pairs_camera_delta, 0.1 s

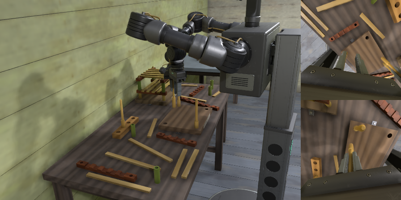R 140 -66 1628, 6 93 37, 100 -6 0, 12. L 139 -38 1367, 6 93 36, -27 -33 91, 28. Base. Camera 715, -6 -93 -37

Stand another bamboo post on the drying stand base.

R: position x=+0 y=+0 z=-1 rotation rx=+0.1 ry=+0.0 rz=-0.1 grip=-12 | L: position x=-1 y=+1 z=-1 rotation rx=+0.1 ry=+0.0 rz=+0.0 | base forward=-19 left=+1 turn_left=-4.5
